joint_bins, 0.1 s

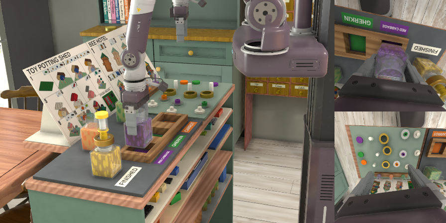R joints 32 20 22 107 0 32 -32, 366 -377 1135, 0 0 -100, 0 100 0, 94. L joints -3 48 25 93 0 14 -10, 442 167 969, 0 0 -100, 21 98 0, 74. Torso joints 903. Base. Camera 120 1490 1534, 16 -92 -36, -99 -15 -4

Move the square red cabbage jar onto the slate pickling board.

128 128 128 128 128 128 128 255 128 131 129 127 128 126 128 163 128 128 128 128
